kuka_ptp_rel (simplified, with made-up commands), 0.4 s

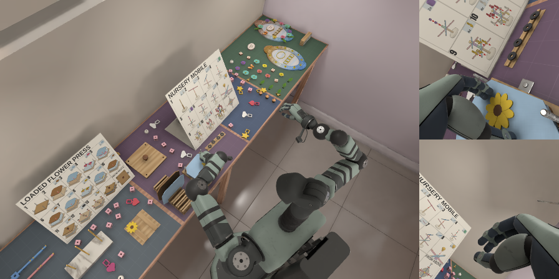R joints 149 102 89 139 70 15 -55, 420 -372 386, 71 0 -70, 70 0 71, 8, tips 12 29 104, 20 50 105, 5 49 105, -8 34 56. L joints 102 -2 64 79 58 20 -13, 561 -47 49, 1 0 -100, -100 8 -1, 64, tips 13 0 104, 20 -77 105, 5 -78 105, -8 -33 56. Torso joints 673. Base. Camera 29 432 1407, 40 -36 -84, -62 -78 4

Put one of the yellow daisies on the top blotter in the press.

R: PTP_REL {A1 0.05, A2 0.04, A3 0.07, A4 0.06, A5 0.08, A6 -0.06, A7 0.04}
L: PTP_REL {A1 1.83, A2 0.34, A3 0.98, A4 0.76, A5 1.31, A6 -1.27, A7 0.43}
L: GRIP(63.3)
L: SET_thumb({thumb_x -0.6, thumb_y -1.2, thumb_z 0.0})
L: SET_middle({middle_x 0.0, middle_y 0.9, middle_z 0.3})
